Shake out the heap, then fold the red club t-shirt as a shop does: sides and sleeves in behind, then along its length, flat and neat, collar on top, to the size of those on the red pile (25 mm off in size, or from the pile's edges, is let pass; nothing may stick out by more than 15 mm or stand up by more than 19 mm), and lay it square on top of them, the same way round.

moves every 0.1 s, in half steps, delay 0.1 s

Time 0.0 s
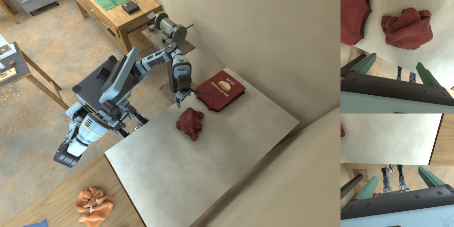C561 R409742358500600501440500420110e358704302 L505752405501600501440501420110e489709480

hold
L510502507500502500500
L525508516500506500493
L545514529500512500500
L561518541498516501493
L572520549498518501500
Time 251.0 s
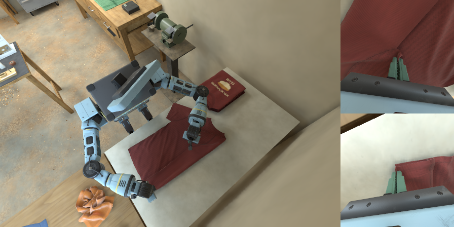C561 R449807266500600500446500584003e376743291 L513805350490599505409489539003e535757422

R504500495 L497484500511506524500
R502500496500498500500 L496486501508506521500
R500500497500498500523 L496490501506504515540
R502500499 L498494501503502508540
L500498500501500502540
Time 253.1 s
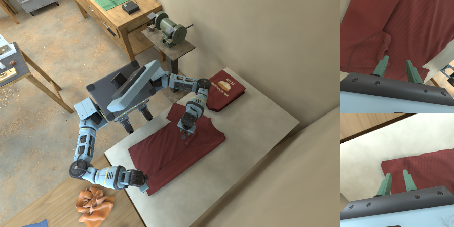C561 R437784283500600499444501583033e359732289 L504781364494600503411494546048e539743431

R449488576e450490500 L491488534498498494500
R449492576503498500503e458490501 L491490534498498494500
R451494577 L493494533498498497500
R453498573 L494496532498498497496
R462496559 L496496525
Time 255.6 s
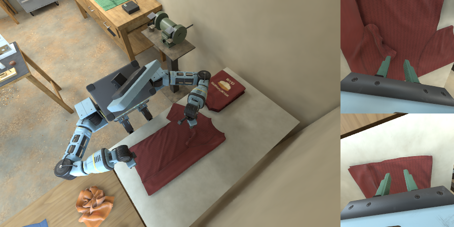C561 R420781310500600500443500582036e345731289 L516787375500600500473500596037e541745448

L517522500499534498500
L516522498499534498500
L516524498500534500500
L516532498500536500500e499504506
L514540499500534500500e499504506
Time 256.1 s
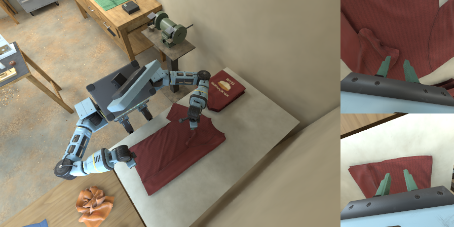C561 R420781310500600500443500582036e345731289 L520794375500600500506500600037e540747449

L512548499500526500500
L507554500500518500500
L502548499499510498500
L500536500
L500520500
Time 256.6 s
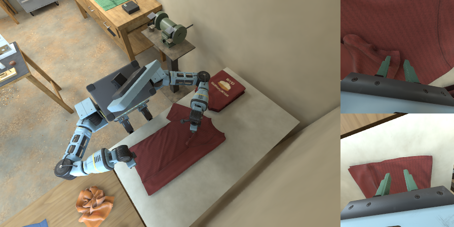C561 R420781310500600500443500582036e345731289 L522806375500600500521500598037e540751450

hold
hold
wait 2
L500500500500500500481
hold
hold
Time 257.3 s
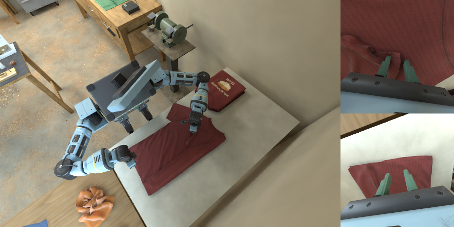C561 R420781310500600500443500582036e345731289 L522807375500600500521500598023e540751450

hold
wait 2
L500500500500500500491
L500500500500500500491
L500500500500500500492
hold
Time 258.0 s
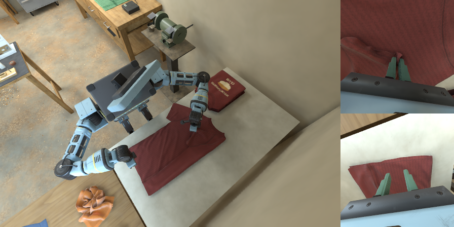C561 R420781310500600500443500582036e345731289 L522807375500600500521500598008e540751450

hold
L500500500500500500495
hold
hold
L500498503
L500496507
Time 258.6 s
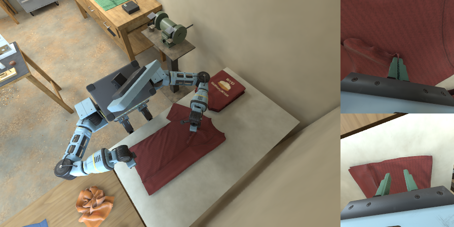C561 R420781310500600500443500582036e345731289 L522807375500600500521500598003e540751451

L501494514501500502500
L500492520
L498496524
L498500527
L501502524
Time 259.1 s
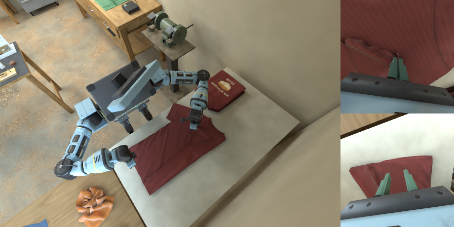C561 R420781310500600500443500582036e345731289 L522806380500600500521500598003e539750456

L502502519
L500502510
hold
hold
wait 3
L500500500500500500528
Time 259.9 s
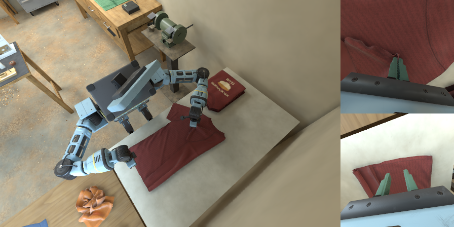C561 R420781310500600500443500582036e345731289 L522806383500600500521500598003e539749458

hold
hold
hold
hold
R507502492 L500496500
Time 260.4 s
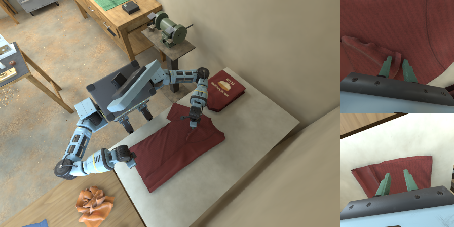C561 R420781309500600500443500582036e345731289 L522806383500600500521500598031e539749458

R514506482500498500500 L500488500
R524512469 L500480500500498500500
R531518459 L499474498499496498503
R537520452498498501500 L499470498499494498500
R538520451 L499470496500494500503
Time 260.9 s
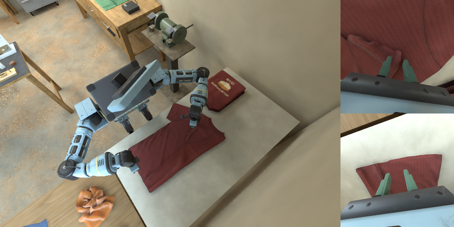C561 R427785301500600500442500581036e350733289 L522800383500600500518500598034e539748458

R531520459500498500500 L499478496500488500500
R523518470e517502500 L498484494500476500500
R517516480499498498500 L495488494500468500500
R514514482 L495492494500466500500
R512514483500498500500 L495494494500466500500
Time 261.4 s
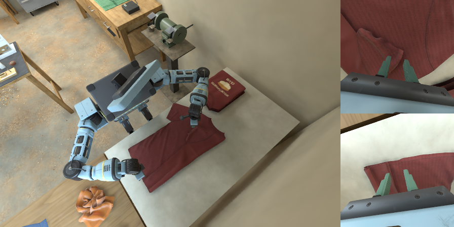C561 R434790292500600500441500580036e355734288 L521796381500600500492500600035e540747456

R512514486 L494494492501466502500
R512514486500498500500 L493494490501466502500e503494490
R512512486 L494494489500466500500
R509512488500498500500 L494494489500466500500
R507512490 L492496489500466500500
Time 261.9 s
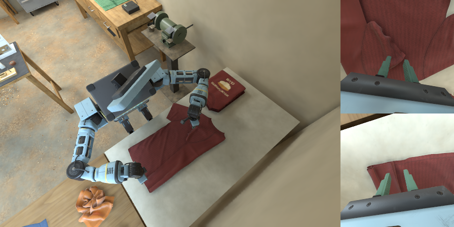C561 R436794289500600500439499579036e358736288 L519794378500600500461500592035e540746453

R508510491499498498500 L492496489500466500500
R508510491 L492496489500466500500
R505510494500498500500 L490496487500466500500
R504508495 L489498486500466500500
R504506495500498500500 L491498484500466500500
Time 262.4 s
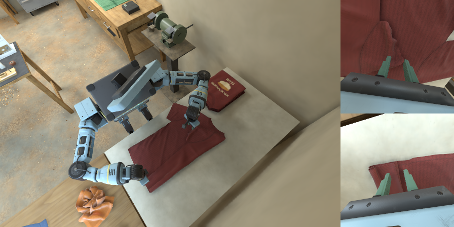C561 R438796287500600500438500578036e360738288 L516793375500600500433500575035e540747449

R504506495 L490498483500466500500
R503506498 L489500486500470500500
R500504500500498500500 L493500490500478500500
L496500495500488500500
R500500500
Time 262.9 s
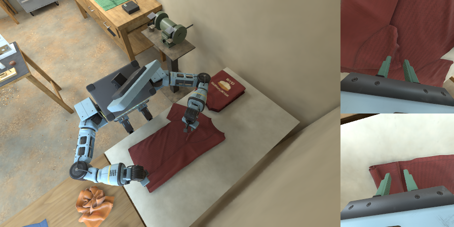C561 R438797286500600500437500578036e360738289 L514793372500600500419500559035e540748445

hold
hold
R502506499497500500500 L500500500
R502512499497500500496
R502522499498500497500
R503528498496502495500
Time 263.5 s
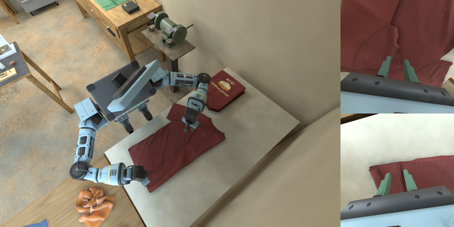C561 R439799286500600499437501578032e360739289 L514793372500600500420500559035e540748445

R500530497
R499528498
R500524500
R500518500
R500508500
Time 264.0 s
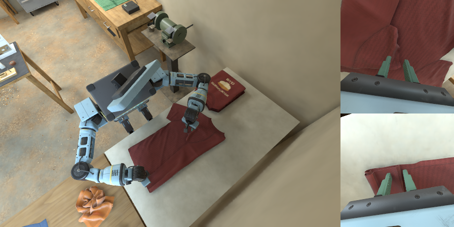C561 R439807286502600497438503578032e360743289 L514793372500600500420500559035e540748445

hold
hold
R500500500500500500490
R500500500500500500490
R500500500500500500492
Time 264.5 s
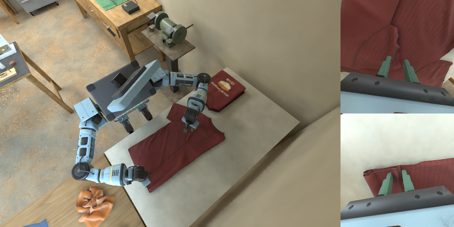C561 R439807286502600497438504578022e360743289 L514793372500600500420500559035e540748445

hold
hold
hold
R500500500500500500491
hold
hold
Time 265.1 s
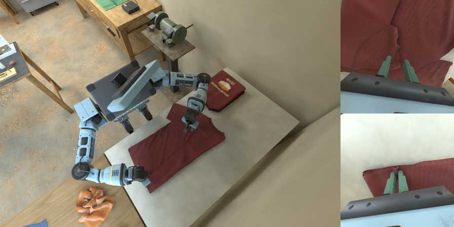C561 R439807286502600497438504578009e360743289 L514793372500600500420500559035e540748445

hold
R500500500500500500495
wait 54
R497496502501500502500
R495490506502498503500
R495486506502498503500
